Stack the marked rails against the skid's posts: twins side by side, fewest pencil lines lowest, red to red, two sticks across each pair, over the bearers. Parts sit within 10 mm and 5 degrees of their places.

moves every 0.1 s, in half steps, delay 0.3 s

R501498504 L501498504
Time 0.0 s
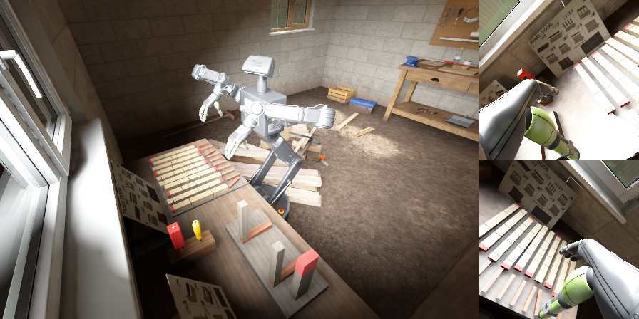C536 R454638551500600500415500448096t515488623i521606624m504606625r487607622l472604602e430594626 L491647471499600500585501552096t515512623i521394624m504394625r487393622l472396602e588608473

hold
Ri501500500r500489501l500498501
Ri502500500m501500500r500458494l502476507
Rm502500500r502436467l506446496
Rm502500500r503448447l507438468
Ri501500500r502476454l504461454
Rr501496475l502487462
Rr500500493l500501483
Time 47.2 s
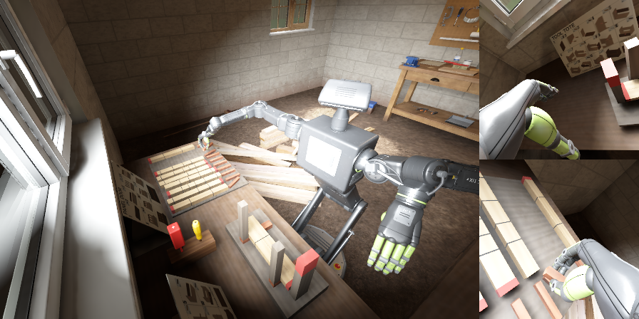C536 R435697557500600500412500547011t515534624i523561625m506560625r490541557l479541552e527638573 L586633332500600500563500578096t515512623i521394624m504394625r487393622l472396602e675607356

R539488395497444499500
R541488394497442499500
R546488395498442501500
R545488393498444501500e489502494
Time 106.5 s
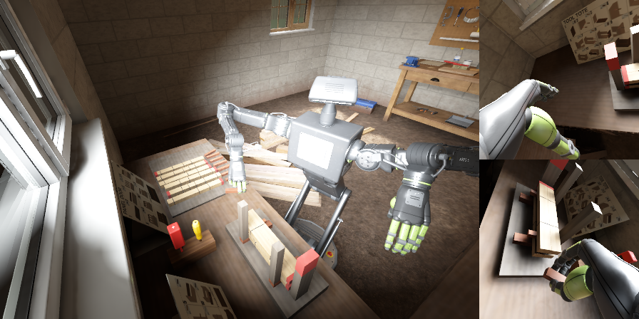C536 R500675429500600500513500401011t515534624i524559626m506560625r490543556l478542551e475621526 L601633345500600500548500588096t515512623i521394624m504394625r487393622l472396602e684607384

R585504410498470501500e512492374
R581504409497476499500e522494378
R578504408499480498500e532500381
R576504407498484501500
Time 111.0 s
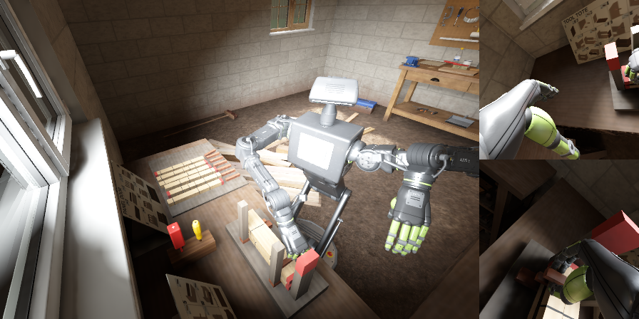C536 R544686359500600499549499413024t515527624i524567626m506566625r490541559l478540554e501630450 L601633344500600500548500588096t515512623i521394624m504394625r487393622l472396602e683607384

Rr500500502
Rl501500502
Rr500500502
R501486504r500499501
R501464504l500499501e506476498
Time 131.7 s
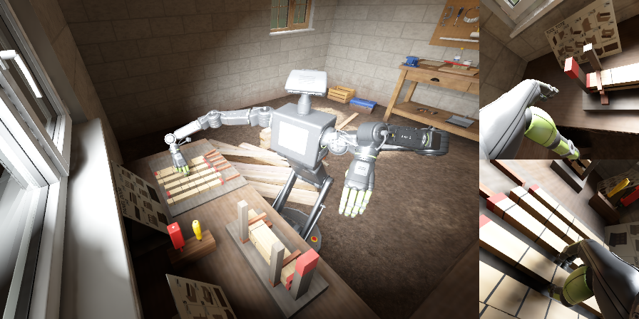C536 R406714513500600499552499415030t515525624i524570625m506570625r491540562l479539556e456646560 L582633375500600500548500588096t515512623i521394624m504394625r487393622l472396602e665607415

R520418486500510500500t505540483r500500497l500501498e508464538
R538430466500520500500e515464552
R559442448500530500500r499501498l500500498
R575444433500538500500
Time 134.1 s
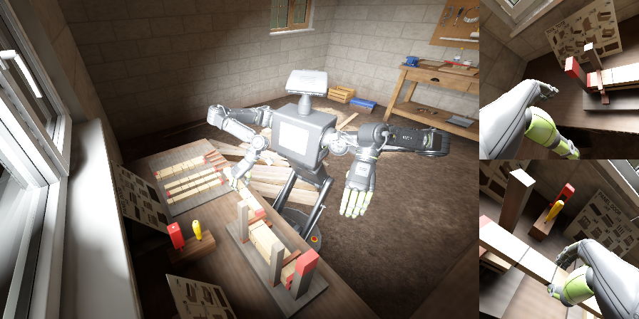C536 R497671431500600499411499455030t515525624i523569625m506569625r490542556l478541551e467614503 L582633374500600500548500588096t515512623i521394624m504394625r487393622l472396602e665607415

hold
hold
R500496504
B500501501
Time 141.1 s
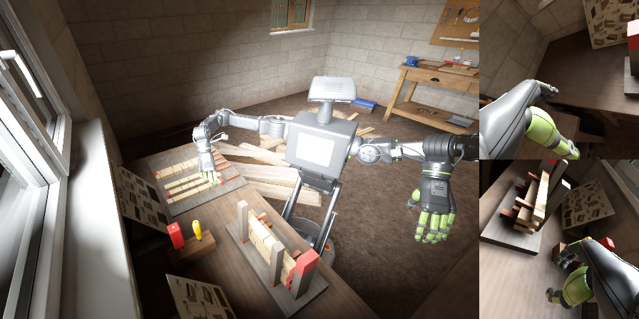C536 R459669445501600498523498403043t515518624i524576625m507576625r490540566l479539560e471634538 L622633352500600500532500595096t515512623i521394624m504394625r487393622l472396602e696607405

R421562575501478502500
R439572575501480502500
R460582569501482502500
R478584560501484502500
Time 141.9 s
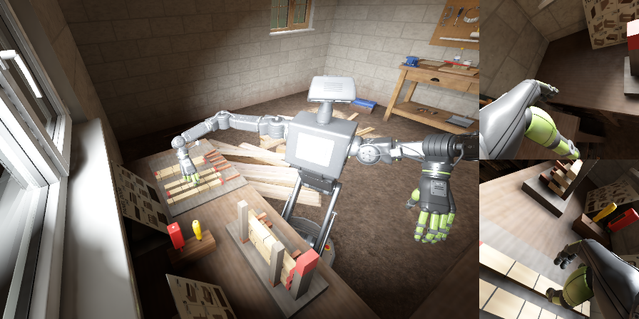C536 R430697474501600498550498413043t515518624i524576625m507576625r490540566l479539560e471638540 L621633352500600500532500595096t515512623i521394624m504394625r487393622l472396602e696607405

hold
hold
hold
R500498500
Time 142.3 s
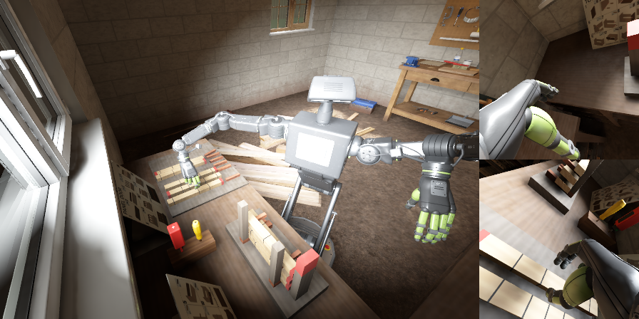C536 R430702475500600498552499414043t515518624i524576625m507576625r490540566l479539560e471639539 L622633352500600500532500595096t515512623i521394624m504394625r487393622l472396602e696607405

R501498497
R503498497e497494499
Re497494499
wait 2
R504512499
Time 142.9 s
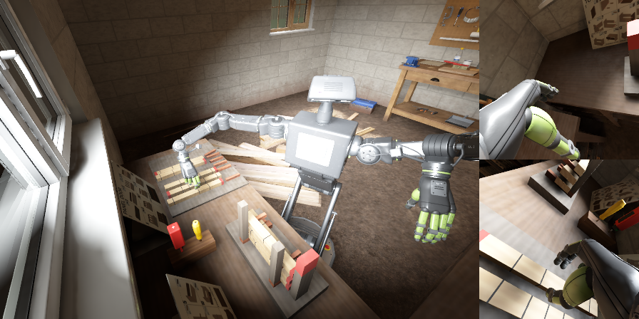C536 R430702474500600498551499414043t515518624i524576625m507576625r490540566l479539560e471639539 L622632352500600500532500595096t515512623i521394624m504394625r487393622l472396602e696607405

R506528498
R503532497499498498500
R501528497
R502526499500500500500
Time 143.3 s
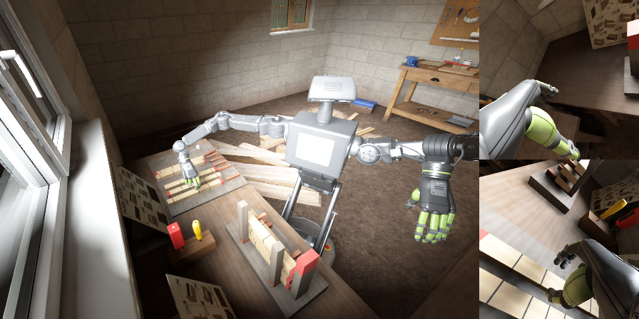C536 R430704474500600498552499414043t515518624i524576625m507576625r490540566l479539560e471639539 L622633352500600500532500595096t515512623i521394624m504394625r487393622l472396602e696607405

R503522501
R503516501
R502514499
R502508499
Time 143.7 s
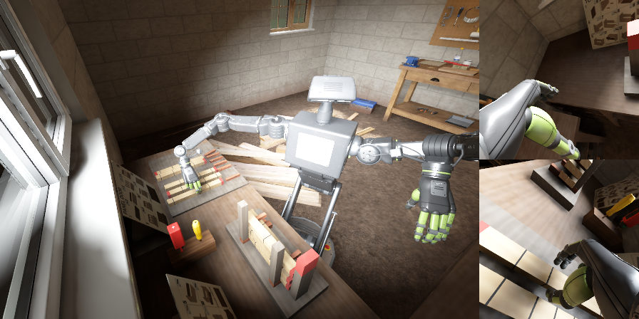C536 R430711474501600498552498415043t515518624i524576625m507576625r490540566l479539560e470641536 L622633352500600500532500595096t515512623i521394624m504394625r487393622l472396602e696607405

hold
hold
Rt500506500i500494500m500494500
R503498501t500512500i500488500m500488500
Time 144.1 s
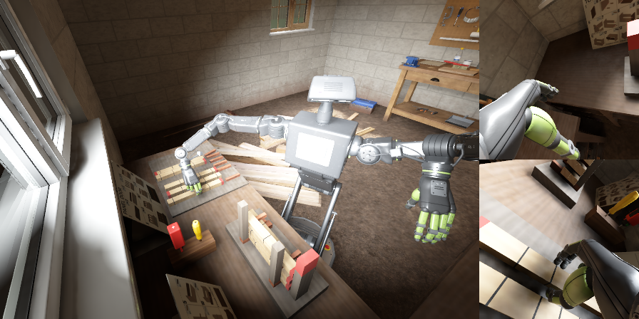C536 R430713474501600498552498415043t515518624i524576625m507576625r490540566l479539560e470641535 L622633352500600500532500595096t515512623i521394624m504394625r487393622l472396602e696607405

Ri500488500m500488500
Rt500502499i499500499m500499499
R500500500t502519494i498494497m499494496r500500498l500501498
Rt504534487i498487495m499488493r500500497l500500497
Rt505540483i498482494m499482492
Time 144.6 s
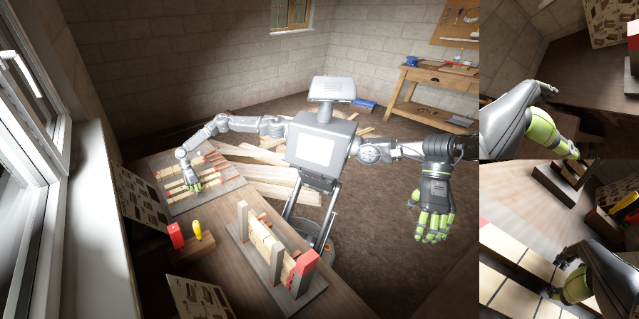C536 R431713473501600498552498415032t515522625i524569626m507569626r490540566l479539560e470641536 L622633352500600500532500595096t515512623i521394624m504394625r487393622l472396602e696607405

R502492499t504537485i498481495r500500497l501500497
R502466499t504538484i498479494m499480492r500500497
R504436499l501501498
R509416490500504500500r500500497l500500498
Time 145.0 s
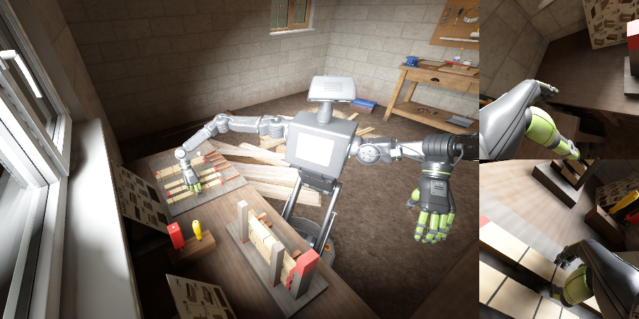C536 R430713474501600498552498415030t515525624i524570625m506570625r490540563l479539557e470641535 L621633352500600500532500595096t515512623i521394624m504394625r487393622l472396602e696607405

R519410478500508500500
R536412454500516500500r500500497l500500498
R550418434500522500500
R559418424500526500500
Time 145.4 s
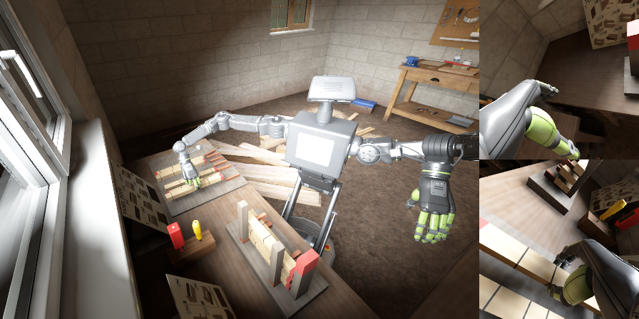C536 R431700472501600498550498414030t515525624i524569625m506570625r491540560l479540554e471639539 L621633352500600500532500595096t515512623i521394624m504394625r487393622l472396602e696607405

R563422425500526500500t505539483r499501499l500501499
R572428425500526500500
R582436428500526500500
R589444430499526498500r500501499l500501499e492488484 Le498500501
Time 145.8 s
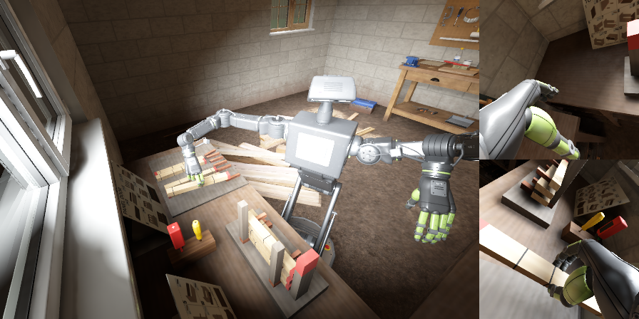C536 R442683458500600499536499407030t515525624i524569625m506569625r491540558l479540553e472637542 L622633352500600500532500595096t515512623i521394624m504394625r487393622l472396602e696607405

R594450432499524498500e488486475
R597454435500522500500e486482464
R601462438500522500500r500502499
R602464437499524498500
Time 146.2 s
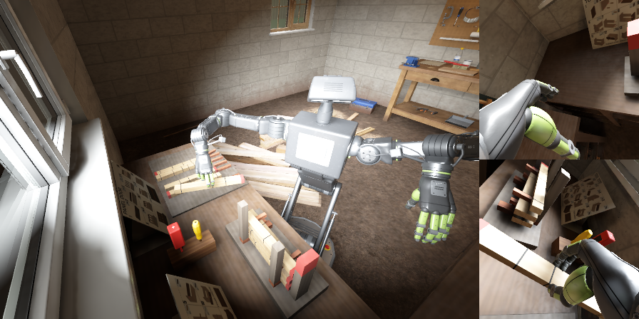C536 R460670443500600499518499402030t515525624i524569625m506569625r490541557l478541552e471635539 L622633352500600500532500595096t515512623i521394624m504394625r487393622l472396602e696607405

R605466439499524498500
R606470440499524498500
R606474440499524498500t505537483i497479493m499477490
R605480439499528498500t506535485e499452385
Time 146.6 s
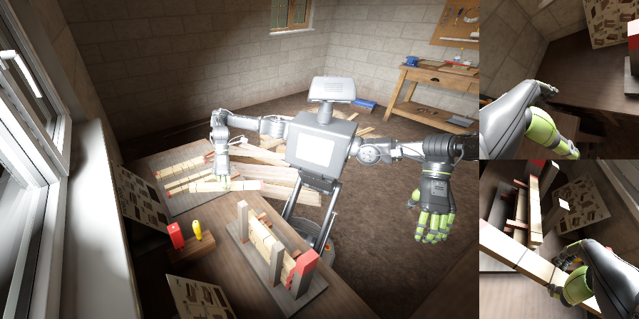C536 R482662429500600499501499400027t515527624i524568625m506569625r490543556l478541551e467631529 L622633352500600500532500595096t515512623i521394624m504394625r487393622l472396602e696607405

R604486437500534500500t506534486i497479493m499477490e512444369
R603498433500542500500t506533487i497480493e529446352
R598508433499548498500t505531488i497481494m499479491e549454347
R587518437497552499500t505530489i497482494
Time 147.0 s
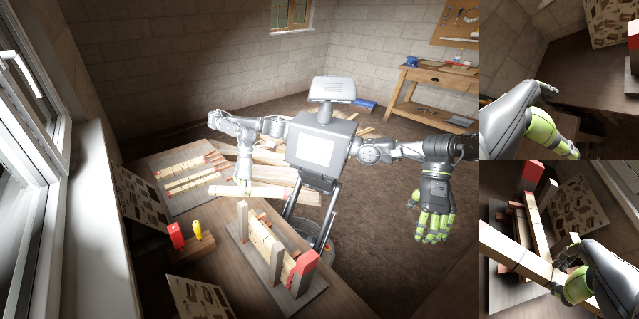C536 R505658416500600499482499402025t514529623i524567625m506570626r490543556l478541551e465623507 L622633352500600500532500595096t515512623i521394624m504394625r487393622l472396602e696607405

R572528443498554501500t505528490i497483495m499480492
R556536451500554500500t505527490i498484494m499481492
R546542457500552500500t505526491i498485495m500482493
R531538464499546498500t504525492m500483493e563510425
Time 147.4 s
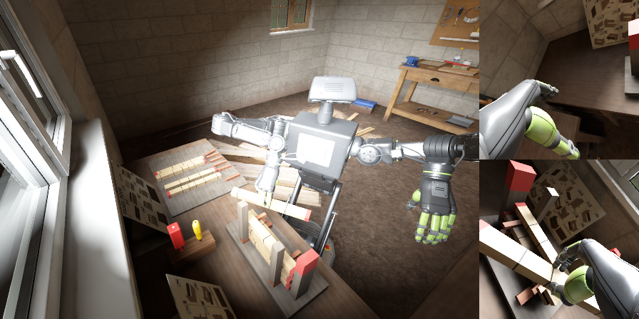C536 R525661401500600499448499414025t514529623i524567626m506570626r490543556l478541551e475613475 L622633351500600500532500595096t515512623i521394624m504394625r487393622l472396602e696607405

R520534473497538499500i498486495e551512444
R513524484498526501500t504525492
R509514490500516500500
R503504497500508500500
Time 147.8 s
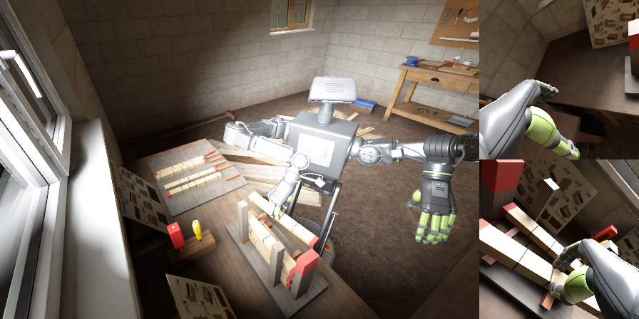C536 R534670392500600500421500439025t515528624i524567626m506569626r490543556l478541551e490613453 L622633351500600500532500595096t515512623i521394624m504394625r487393622l472396602e696607405

Rt504526491
R500496504t504527490i498485495m499483492
hold
Rt504528490m499482492
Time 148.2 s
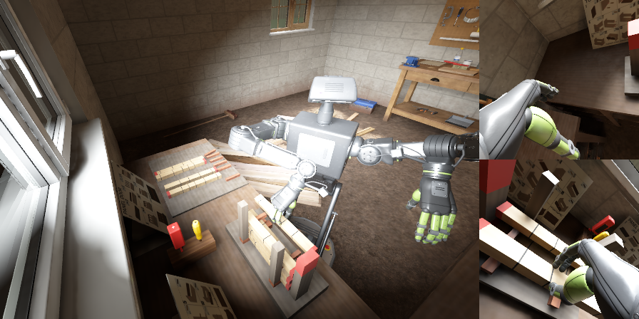C536 R536673389500600499415500448025t515528624i524567625m506569626r490543556l478541551e495615448 L622633352500600500532500595096t515512623i521394624m504394625r487393622l472396602e696607405

Rt504529489i498484495
R500498504
R498498505
hold
hold
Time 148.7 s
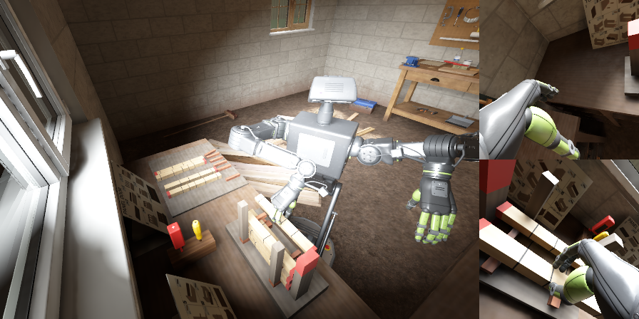C536 R536673390500600499415499448025t514528624i523567626m506569626r490543556l478541551e495615448 L622633352500600500532500595096t515512623i521394624m504394625r487393622l472396602e696607405

hold
R499496496497502508500
R498496488492502518500t504527490
R497496482491500527500
R497500480490500530500
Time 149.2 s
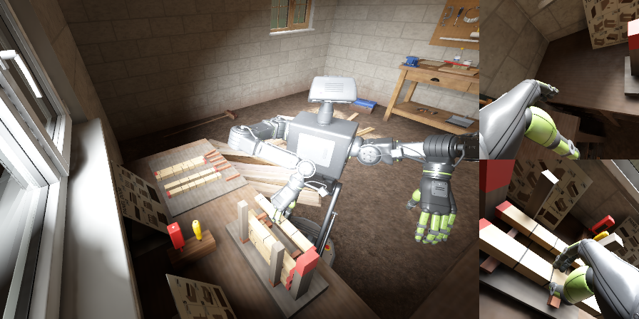C536 R535674390499600499415499448025t514528624i523567626m506569626r490543556l478541551e496615447 L622633352500600500532500595096t515512623i521394624m504394625r487393622l472396602e696607405

R496508484491502521500
R495516491494500511500
R495518498498500505500
R499516503
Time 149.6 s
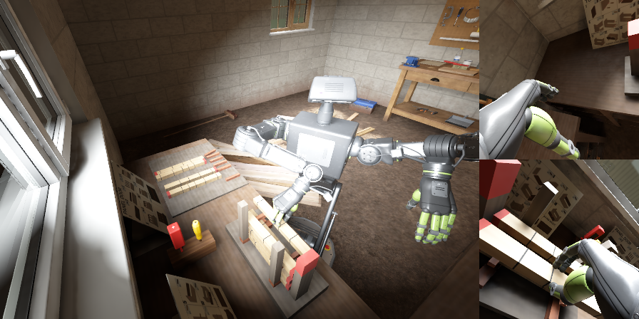C536 R534674385482598493416481449025t515528624i523567626m506569626r490543556l478541551e502614443 L622633351500600500532500595096t515512623i521394624m504394625r487393622l472396602e696607405

R499508503
hold
hold
hold
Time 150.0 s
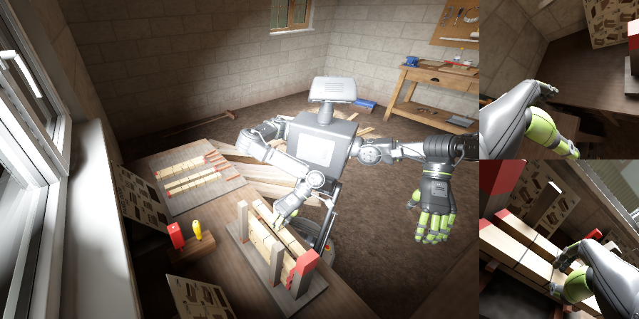C536 R534678384477597491417476450025t514528624i523567626m506569626r490543556l478541551e504616441 L622633352500600500532500595096t515512623i521394624m504394625r487393622l472396602e696607406

Rt503521494i499489497m500486494
Rt501507498i500496499m500495498
Rt500499500i500501500m500501500
Rt500497500i500503500m500503500
Rt500495500i500506500m500506500
R499498503499500503500t500492500i500509500m500507499r500498504l500500503
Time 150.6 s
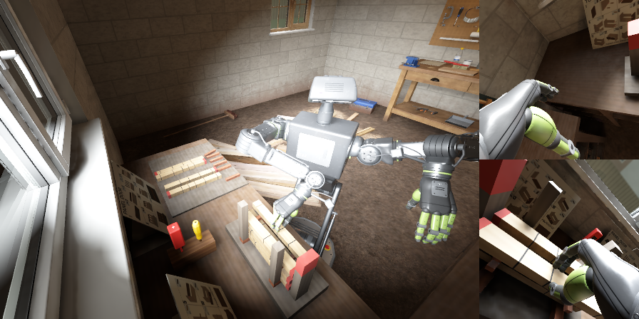C536 R534678384477597491417476450026t515528624i523567626m506569626r490543556l478541551e504616441 L622633352500600500532500595096t515512623i521394624m504394625r487393622l472396602e696607405

R504492505489500517500t501493500i500508500m500503499r500499504l500499503e525490488
R507486508481498533500t501496501i500503500r500498507l501498506e537498479
R509484507478498538500t501499500i500499500m501499500l500499503e534520476
R504488505479498534500r500500504l500500503
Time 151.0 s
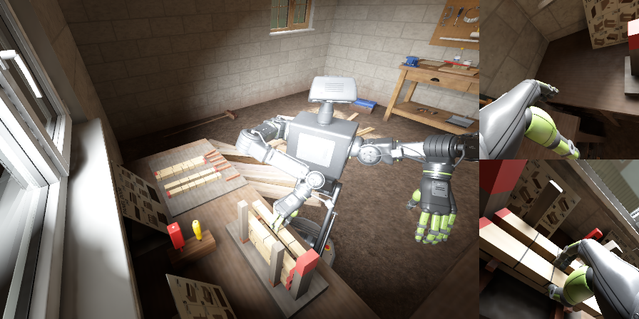C536 R533678384477597491417475450036t514522624i523573626m506575626r490542557l478541552e504616441 L622633351500600500532500595096t515512623i521394624m504394625r487393622l472396602e696607405

R490490497485498523500t500501500r500500502l500500502
R477488490492500514500r500500502e499506498
R469488486e484512504
R470492488r500500502l500500501e478512509
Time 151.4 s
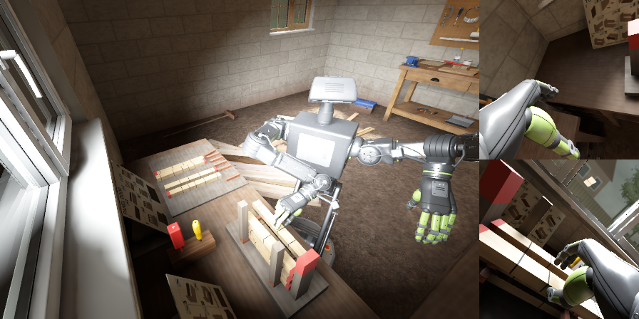C536 R534675384452584475428446455041t515519624i523575626m507575625r490541564l478540557e511618437 L622633352500600500532500595096t515512623i521394624m504394625r487393622l472396602e696607406

R479494491e479512508
R490494495e488514502
R496496500t500501500l501499501
hold
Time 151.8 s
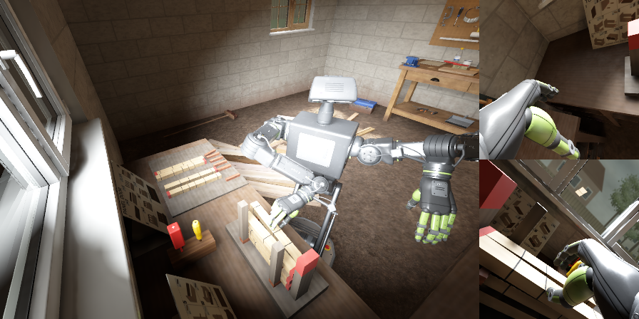C536 R528673380449582474430443457041t515519624i523575626m507575625r490541566l478540559e507621438 L622633352500600500532500595096t515512623i521394624m504394625r487393622l472396602e696607406

Rt500502500
R499498503
R500496504500498500500t500501500i500495500m500495500
R508490510504490499500e500476506
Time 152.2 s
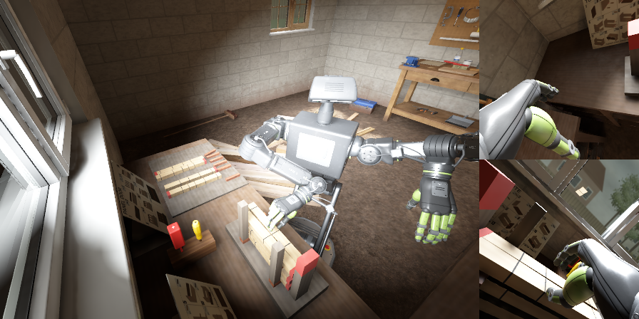C536 R527673380449582474430443457041t515519625i523575626m507575625r490541567l479539560e507621438 L622633352500600500532500595096t515512623i521394624m504394625r487393622l472396602e696607405

R517484517507480497500i500495500m500495500e499456513
R521474533511468496500i500495500m500495500e480452527
R516464543517460494500t501511498i500495499m500496499r500500499l500500499e457452544
R500454545521454492500t500505500i500497500m500497500l500501500e434450568
R483448539521450494500t500505500l500501500e421454590
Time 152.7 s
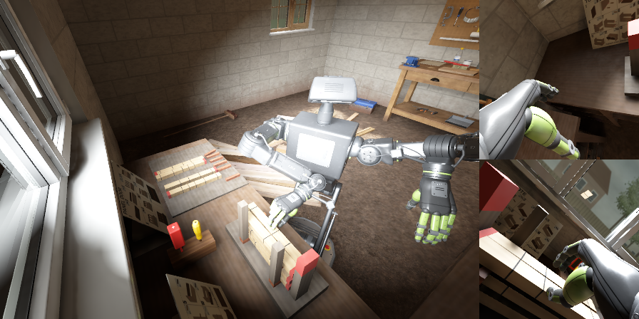C536 R529671381452583472433445450036t515519625i523570626m507570625r490541567l479539560e506617440 L622633351500600500532500595096t515512623i521394624m504394625r487393622l472396602e696607406

R469442527521448494500i500501500l500500501e410474607
R460438518522448491500t501514496i499492498m499492497r500500499l500500499e412492617
R450446521522448491500t500502500i501500500m499500500r500500501l500499500e419502625
R443460535521446492500t500507498i500496499m500497499r500500499l500500499
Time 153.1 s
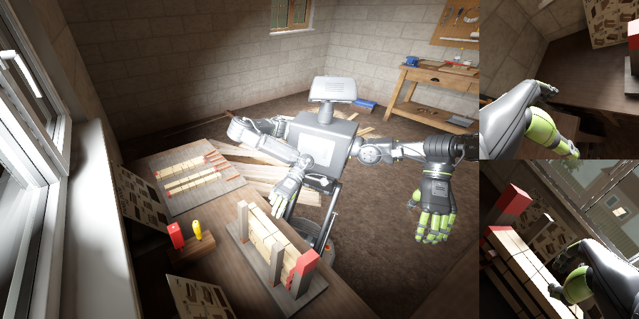C536 R530663389465589470453456424026t515525624i523566625m507566625r490541566l479539559e493606454 L622633352500600500532500595096t515512623i521394624m504394625r487393622l472396602e696606405

R435484559521446492500t499495502i501504501m500504502r500500501l500500501
R428506581521450492500
R427528594519454493500
R429540600515458494500
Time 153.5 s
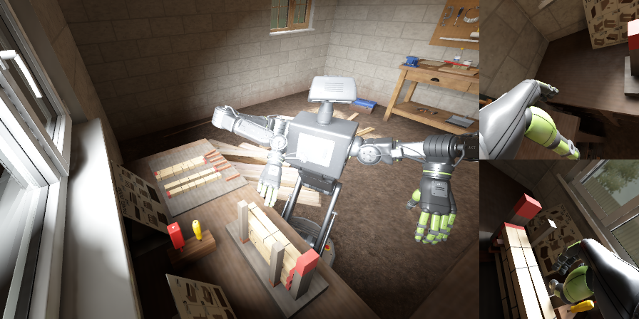C536 R521652394481595475485472405017t515532623i524563625m506564625r490540566l479539559e475606481 L622633352500600500532500595096t515512623i521394624m504394625r487393622l472396602e696607405

R432550603514464497500t500499500
R437552603514468497500
R441552604514472497500
R444550607512474498500
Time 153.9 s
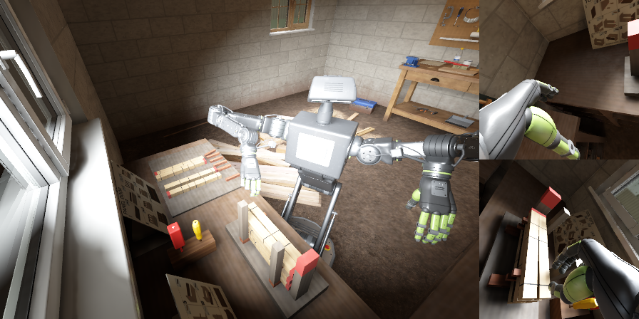C536 R505657413493598483518485403022t515529624i524565625m506566626r490541566l478539560e466619511 L622633352499600500532500595096t515512623i521394624m504394625r487393622l472396602e696607405

R448548612510476498500
R453544612510480498500
R456542615508484499500
R459540616506486500500e559538582
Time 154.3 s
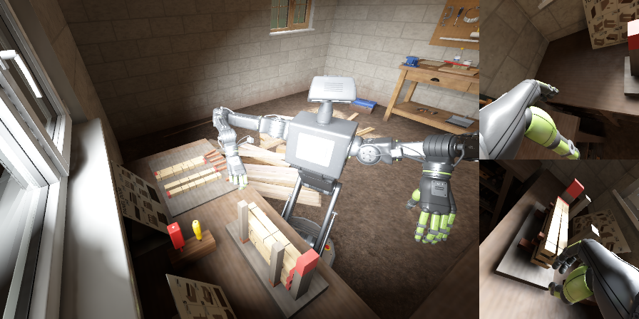C536 R492668436498600491538492408023t515528624i524565625m506566626r490541566l478539560e470631535 L622633352500600500532500595096t515512623i521394624m504394625r487393622l472396602e696607405

R464538619506488500500e565544580
R466534620504492499500e571540574
R469532621504494499500e572530565
R472532622504496500500e576532559
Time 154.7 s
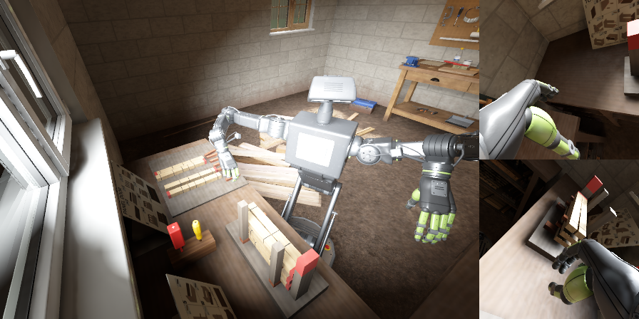C536 R481679464500600496550496413023t515528624i524565625m506566626r490541566l478539560e484642560 L622633352500600500532500595096t515512623i521394624m504394625r487393622l472396602e696607405

R474530623
R474530623503498501500
R474530623
R472528624e554512524
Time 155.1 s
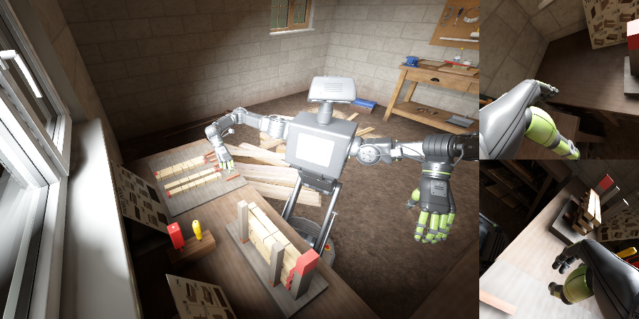C536 R476686487501600497553497415023t515528624i524566625m506566626r490541566l478539560e497648570 L622633352500600500532500595096t515512623i521394624m504394625r487393622l472396602e696607405

R473530626e548514518
R473530621
R474534617
R475538604504498500500
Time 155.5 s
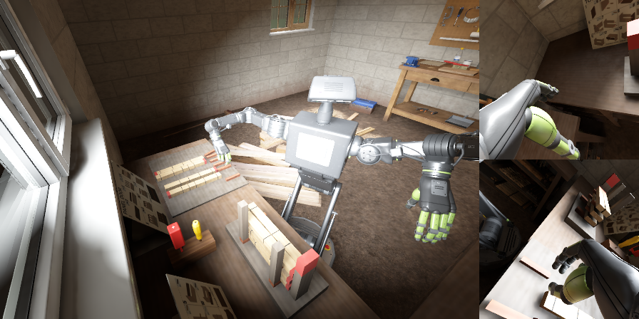C536 R470693518501600497553497415023t515528624i524566625m506566626r490541566l478539560e515652579 L622633352500600500532500595096t515512623i521394624m504394625r487393622l472396602e696607405

R483540568e501492502
R491536533
R495522510
hold
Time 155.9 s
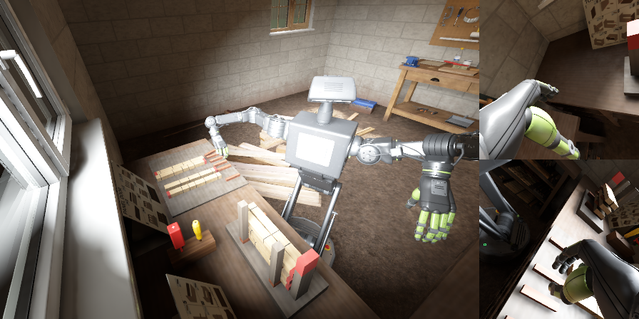C536 R465700539500600497553497416023t515528624i524566625m506566626r490541566l478539560e518652581 L622632352500600500532500595096t515512623i521394624m504394625r487393622l472396602e696607405

hold
hold
hold
R499498496
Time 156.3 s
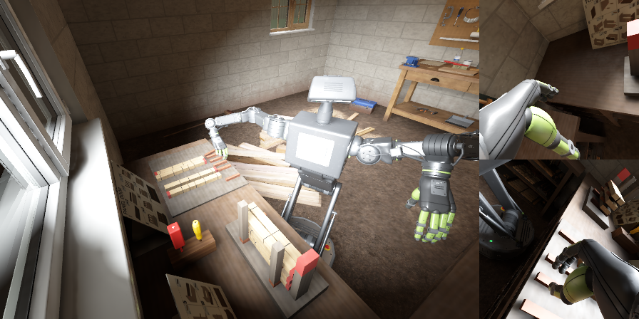C536 R464705544500600498554498416023t515528624i524566625m506566626r490541566l478539560e518652581 L622632352500600500532500595096t515512623i521394624m504394625r487393622l472396602e696607405

R498498494
R499498492
hold
hold
hold
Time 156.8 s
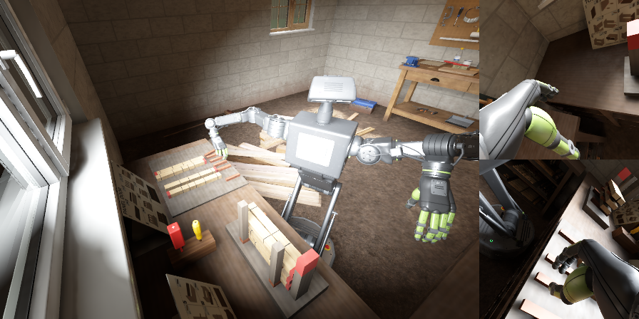C536 R464705544500600498554498416023t515528624i524566625m506566626r490541566l478539560e518652581 L622632352500600500532500595096t515512623i521394624m504394625r487393622l472396602e696607405

R501512502502502499500
R501526502503504501500
R501530502
R500528500
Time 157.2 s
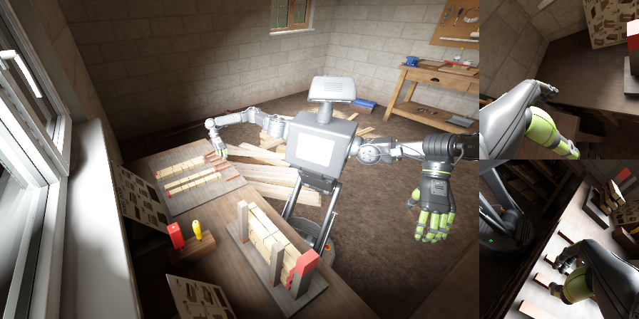C536 R464705543500600498554498416023t515528624i524566625m506566626r490541566l478539560e518652581 L622632352500600500532500595096t515512623i521394624m504394625r487393622l472396602e696607405

R499526498502502499500
R499522498
R499516498
R499512498
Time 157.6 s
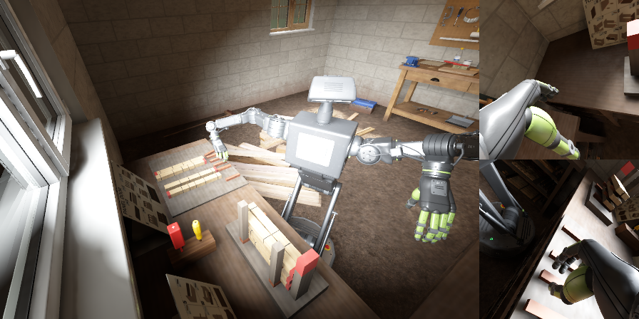C536 R464711544500600499552499415023t515528624i524566625m506566626r490541566l478539560e518653580 L622632352500600500532500595096t515512623i521394624m504394625r487393622l472396602e696607405

R499506498
hold
hold
Rt500505500i500495500m500494500
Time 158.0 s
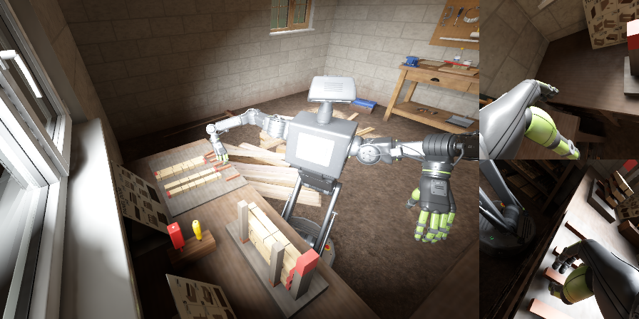C536 R464715544500600500552500414023t515528624i524566625m506566626r490541566l478539560e518654580 L622632352500600500532500595096t515512623i521394624m504394625r487393622l472396602e696607405

R501500497
Ri500495500m500494499
Rt500504500i500495500m500496499
Rt501505498i499498499r500500499l500500499
Rt501511496i499496498m500495497r500500497l500500497
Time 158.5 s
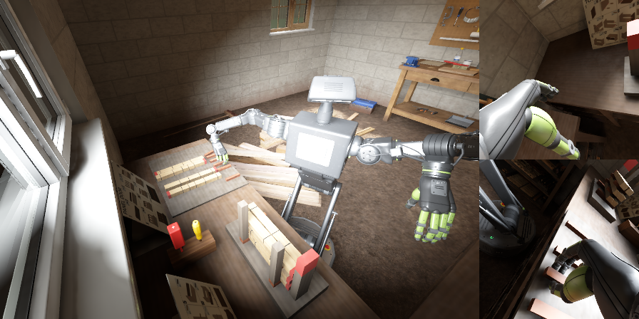C536 R464716544500600500552500414016t515531624i524562625m506562626r490541566l478539560e518654580 L622632352500600500532500595096t515512623i521394624m504394625r487393622l472396602e696607405

Rt502516494i498494497m500493496l501500497
R499494498t502514496r500500497
R499466498i499493498m500493497r500500497l501501497
R500436496t501513496
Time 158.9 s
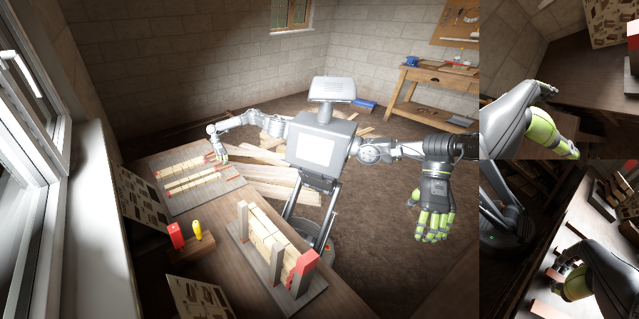C536 R464716544500600500552500414012t515533624i524560625m506560625r490541565l478539559e518654580 L622632352500600500532500595096t515512623i521394624m504394625r487393622l472396602e696607405

R501424480r500500497
R501428459r500500497l500500498
R501442423e481494494
R502458392500500500500r499501497l500500498e468498489
